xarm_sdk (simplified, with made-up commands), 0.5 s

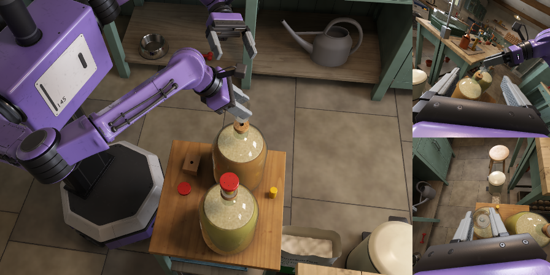R 610 105 383, 52 34 -78, 54 -84 0, 36. L 521 245 400, 67 -73 -14, -66 -67 33, 94. Base. Camera 816 -420 1172, -27 44 -86, 89 46 -4
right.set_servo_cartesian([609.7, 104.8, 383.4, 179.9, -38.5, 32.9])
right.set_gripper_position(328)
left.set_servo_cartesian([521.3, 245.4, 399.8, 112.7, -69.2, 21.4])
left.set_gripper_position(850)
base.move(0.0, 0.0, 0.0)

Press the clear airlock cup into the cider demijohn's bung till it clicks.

right.set_servo_cartesian([609.8, 105.2, 370.6, 179.9, -38.5, 32.9])
right.set_gripper_position(239)
left.set_servo_cartesian([521.1, 245.2, 400.0, 112.7, -69.2, 21.4])
